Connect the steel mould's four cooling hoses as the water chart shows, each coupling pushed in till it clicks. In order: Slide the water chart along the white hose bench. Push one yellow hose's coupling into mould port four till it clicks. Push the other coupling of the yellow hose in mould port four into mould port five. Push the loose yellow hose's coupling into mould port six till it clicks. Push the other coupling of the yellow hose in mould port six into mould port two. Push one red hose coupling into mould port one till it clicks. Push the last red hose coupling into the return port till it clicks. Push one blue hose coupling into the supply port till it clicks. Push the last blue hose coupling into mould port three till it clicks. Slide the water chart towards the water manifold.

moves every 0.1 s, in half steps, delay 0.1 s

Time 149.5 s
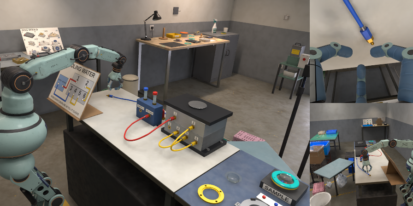C524 R432675703477597508404479480036t500474633i523513633m477513632e393595633

R517532475500498500500
R517536473
R511536482
R504532493
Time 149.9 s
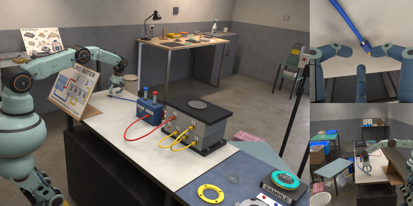C524 R436683698477597508405479478036t500474633i523513633m477513632e395597631

R500528498
R500524500
R500514500
hold
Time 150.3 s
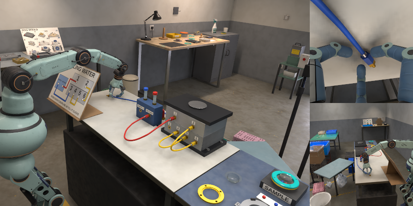C524 R436688698477597508405479478036t500474632i523513633m477513632e396599632

hold
R500504500t500505500i496497500m504498500
R500508500
Rt500504501i495498500m504498500
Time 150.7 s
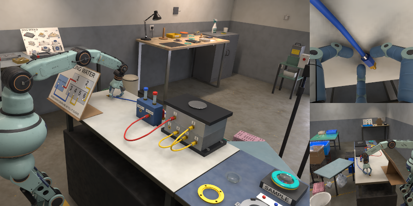C524 R436688698477597508405479478029t500478632i520511633m480511633e396600632

Rt500502501i495498500m504498500
Rt500502501i495498500m504498500
Rt500502501i496497500m504498500
Rt500503501i500499500m504498500
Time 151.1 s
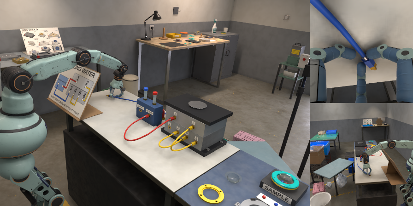C524 R436688698478597508404480478021t500482632i515509633m484509633e396600632

Rt500503501i501500500m505497500
Rt500503501m505497500
Rt500503501m500500499
Rt500504500
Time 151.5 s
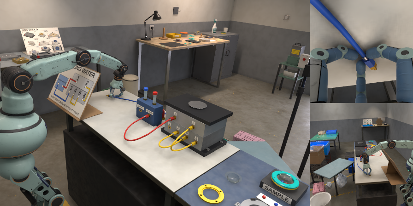C524 R436688698477597508405479478016t500486632i516509633m486507633e396600632

Rt500504500m499502499
Rt500504501
Rt500504501
Rt500504500
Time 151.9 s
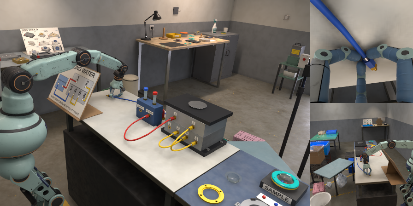C524 R436688698477597508405479478014t500491632i517509633m485508633e396600632

Rt500504500
Rt500505500
Rt500505500
Rt500505500i499499499
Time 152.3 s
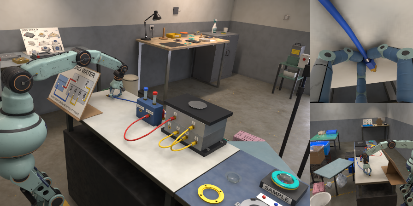C524 R436688698477597508405479478012t500496633i517511634m485509633e396600632

Rt500504497i493495496m506497497
Rt500510491i485490489m514492490
Ri485489489m514492491
Rt500509493i486490490m510495494
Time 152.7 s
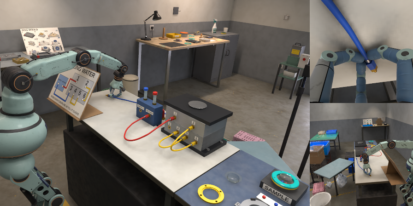C524 R436689698477597508405479478005t500498632i515511632m490505629e396600632

Ri487490491
R500498500
R500492500
R500484502
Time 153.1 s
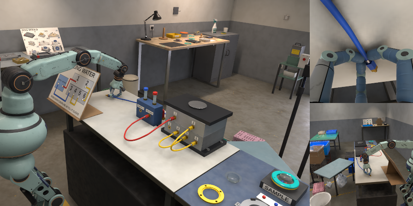C524 R436688698477597508405479478005t500498632i515511633m491505630e396599632

R500474502500502500500
R500464502500506502500
R497448505502510507500
R491436512505512512500
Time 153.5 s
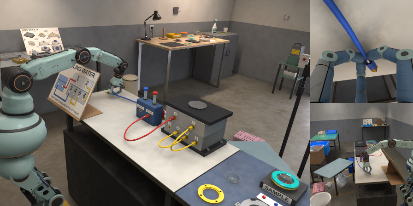C524 R435678699474596510404476484005t500498632i515511633m491505630e395595631

R484418521508514517500
R479406526511516521500
R478398529513516524500t500510493i485489490m510495493
R478396529514516524500t500512491i483488487m512494491
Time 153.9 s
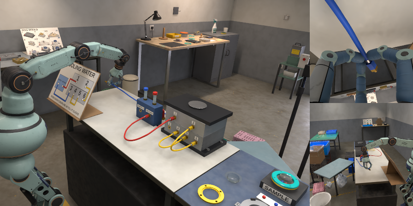C524 R431660704463591520407465491005t500498632i514511633m491505630e396590629

R476396529516518525500t500514488i480486484m515492488
R476394529516518525500t500516486i478485481m517491485
R477396527516518525500t500517484i476484478m519490482
R478396529519518523500t500519483i474482476m521488480
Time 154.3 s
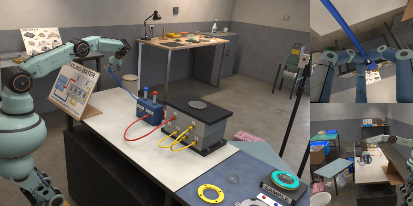C524 R425636711452580537414449498004t500499632i514511632m491505630e395583626

R477396525519518521500m521488479
R479394517519520521500
R484392498518524519500
R492396475517528515500
